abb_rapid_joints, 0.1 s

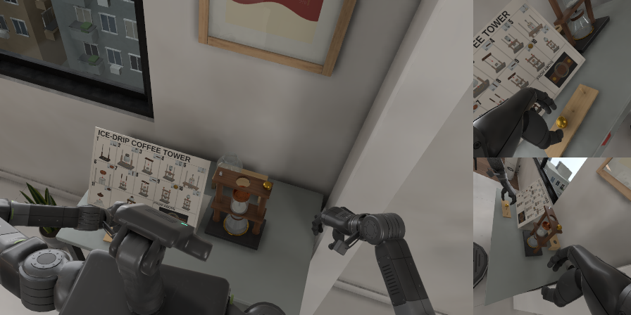R joints 105 97 -92 121 108 -67 -21, 336 -366 1082, 0 0 -100, 72 69 0, 38, tips 15 20 124, 24 74 126, 6 73 126, -10 40 66, -21 39 59. L joints 65 68 -107 118 22 -34 60, 368 245 802, 0 -1 -100, -90 44 0, 40, tips 15 -19 125, 24 -75 126, 6 -74 126, -10 -41 66, -21 -39 59. Torso joints 339. Base. Camera -253 -151 2037, 64 6 -76, 20 -98 9
T_ROB_R: MoveAbsJ [105.5,97.2,-92.0,120.6,108.0,-67.1,-21.3], vmax, fine, tool0;
T_ROB_R: g_MoveTo 38.1;
T_ROB_R: Set_thumb [14.9,20.4,124.2];
T_ROB_R: Set_index [23.8,73.5,125.8];
T_ROB_R: Set_middle [6.5,73.5,125.7];
T_ROB_R: Set_ring [-9.9,40.0,65.8];
T_ROB_R: Set_little [-20.8,39.5,59.2];
T_ROB_L: MoveAbsJ [65.2,68.3,-106.9,118.3,22.4,-33.5,59.8], vmax, fine, tool0;
T_ROB_L: g_MoveTo 40.0;
T_ROB_L: Set_thumb [15.1,-19.3,124.7];
T_ROB_L: Set_index [23.5,-74.7,125.7];
T_ROB_L: Set_middle [6.1,-73.9,125.6];
T_ROB_L: Set_ring [-9.9,-40.7,66.2];
T_ROB_L: Set_little [-21.5,-39.5,59.2];
Set_torso [339.1];
Set_base [0.0,0.0,0.0];

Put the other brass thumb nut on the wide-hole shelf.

T_ROB_R: Set_thumb [15.2,20.3,124.9];
T_ROB_R: Set_middle [6.5,73.7,125.7];
T_ROB_R: Set_ring [-9.2,40.1,65.9];
T_ROB_R: Set_little [-20.5,39.4,59.1];
T_ROB_L: MoveAbsJ [64.7,68.1,-106.9,117.9,21.6,-33.4,60.3], vmax, fine, tool0;
T_ROB_L: g_MoveTo 39.8;
T_ROB_L: Set_thumb [15.3,-19.4,125.0];
T_ROB_L: Set_index [23.7,-74.1,124.9];
T_ROB_L: Set_middle [6.0,-74.0,125.6];
T_ROB_L: Set_ring [-9.9,-40.7,66.4];
T_ROB_L: Set_little [-21.2,-39.5,58.6];
Set_base [0.1,0.2,0.0];
